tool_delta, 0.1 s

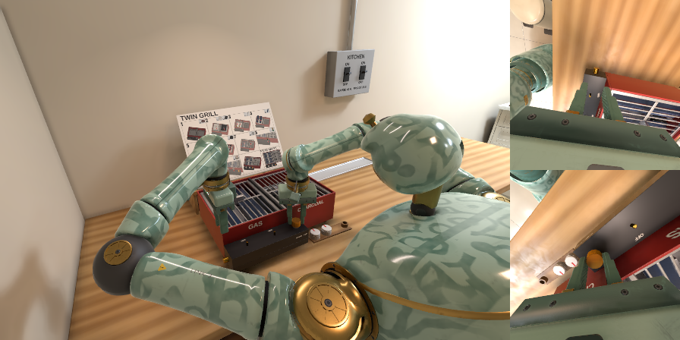R 111 504 683, 0 100 1, -100 0 0, 28. L -107 428 567, 1 100 0, -44 0 90, 28. Base. Camera 606, -2 43 90, 100 4 0

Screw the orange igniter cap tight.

R502501501500500502496 L500500500 B500500500
